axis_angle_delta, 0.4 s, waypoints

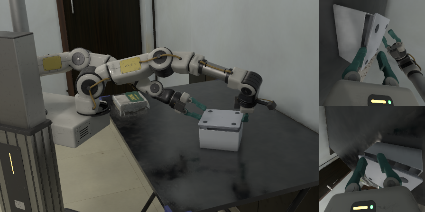R 285 -696 113, 55 20 -81, -77 -27 -58, 24. L 246 -536 114, 15 -90 -41, 5 -41 91, 25. Camera -1036 -1005 673, 83 42 -36, 43 -90 -4

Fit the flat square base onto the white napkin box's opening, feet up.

right position: 0.0 0.2 -1.1; rotation: 0.93 -0.32 0.15 3.5; gripper: 2.4
left position: -0.2 -0.6 -0.1; rotation: 0.69 -0.65 0.31 1.8; gripper: 2.4
